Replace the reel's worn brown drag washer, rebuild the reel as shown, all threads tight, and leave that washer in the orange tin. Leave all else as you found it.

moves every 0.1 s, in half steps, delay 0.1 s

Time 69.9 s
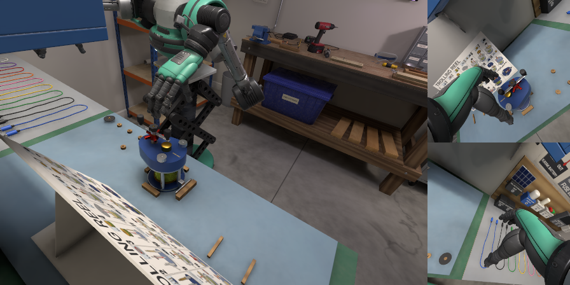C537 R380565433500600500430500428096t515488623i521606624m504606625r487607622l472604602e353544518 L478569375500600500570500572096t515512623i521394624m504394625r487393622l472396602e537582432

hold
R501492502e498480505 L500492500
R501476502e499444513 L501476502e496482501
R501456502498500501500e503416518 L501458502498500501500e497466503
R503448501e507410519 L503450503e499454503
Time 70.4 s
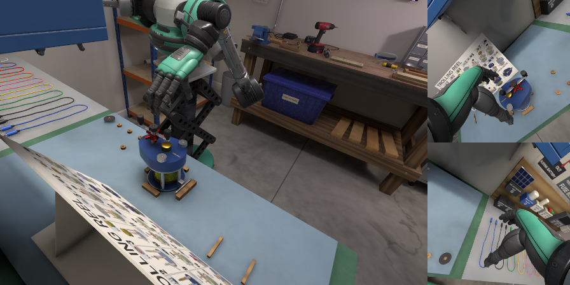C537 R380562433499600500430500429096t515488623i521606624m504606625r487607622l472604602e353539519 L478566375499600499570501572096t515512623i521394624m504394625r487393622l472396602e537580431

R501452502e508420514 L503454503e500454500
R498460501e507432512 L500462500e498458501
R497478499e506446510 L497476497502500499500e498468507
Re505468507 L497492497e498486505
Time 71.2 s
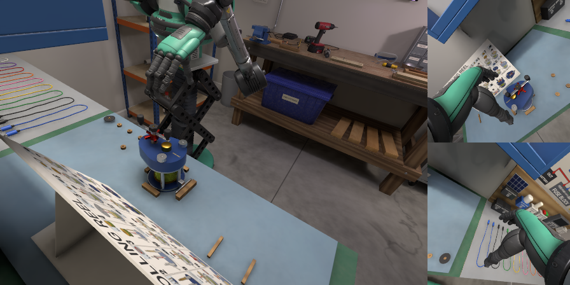C537 R380552433500600501430500428096t515488623i521606624m504606625r487607622l472604602e355517523 L478556375500600500570500572096t515512623i521394624m504394625r487393622l472396602e536569432

hold
B499504501
B498510503
B498517505
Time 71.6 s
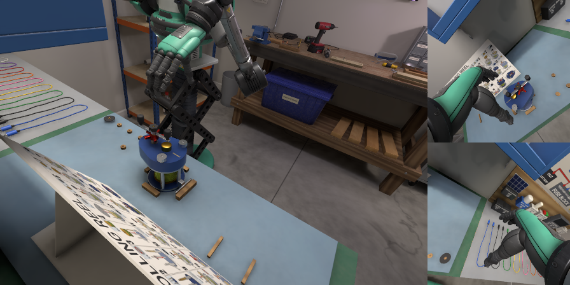C537 R381552433500600501430500428096t515488623i521606624m504606625r487607622l472604602e355517523 L478556375500600500569500572096t515512623i521394624m504394625r487393622l472396602e537569432

B497523507
B496529509
B495534510
B494539512
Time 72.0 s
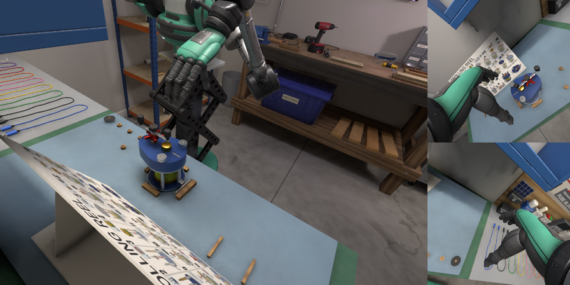C537 R392552424500600501432500427096t515488623i521606624m504606625r487607622l472604602e363517515 L491556368500600500568500574096t515512623i521394624m504394625r487393622l472396602e546569428

B493543513
B492546514
B492549515
B492551515
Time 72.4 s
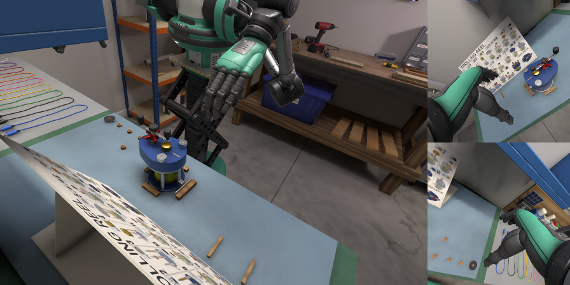C537 R412552410500600501435500424096t515488623i521606624m504606625r487607622l472604602e378517501 L513556359500600500565500576096t515512623i521394624m504394625r487393622l472396602e565569420

B492552515
B492552516
B492551516
B492550515
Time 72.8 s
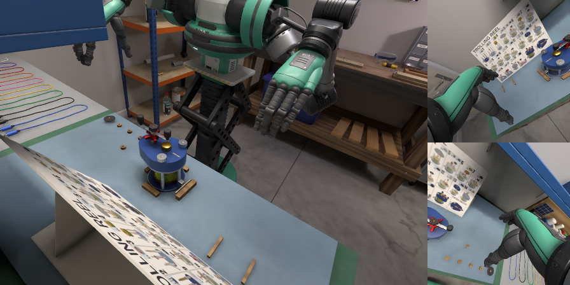C537 R436552395499600501439500421096t515488623i521606624m504606625r487607622l472604602e398517484 L539556348500600500561500579096t515512623i521394624m504394625r487393622l472396602e588569412

B492548514
B493545513
B494541513
B495536511
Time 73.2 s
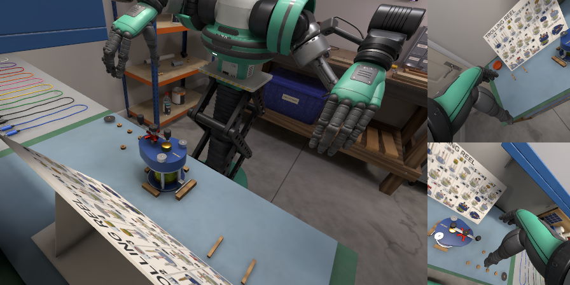C537 R456552384499600501441500419096t515488623i521606624m504606625r487607622l472604602e417517469 L560556341499600500558500581096t515512623i521394624m504394625r487393622l472396602e610569406

B495531509
B496526508
B497520506
B498513504
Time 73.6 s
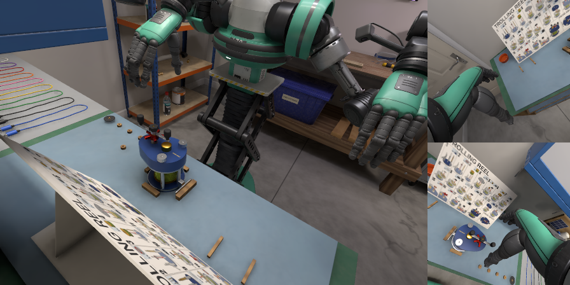C537 R472552375499600501444500417096t515488623i521606624m504606625r487607622l472604602e430517460 L579556335499600500556500583096t515512623i521394624m504394625r487393622l472396602e624569402

B499507502
hold
hold
hold
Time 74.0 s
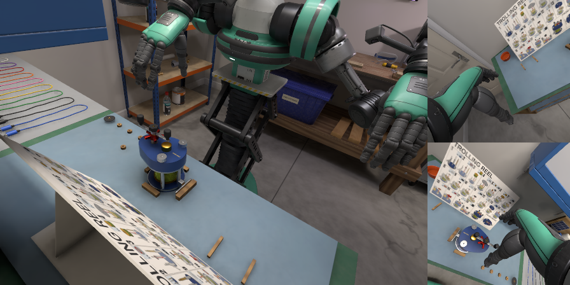C537 R475552373499600501445500417096t515488623i521606624m504606625r487607622l472604602e433517457 L581556334500600500555500583096t515512623i521394624m504394625r487393622l472396602e628569401

hold
hold
hold
hold
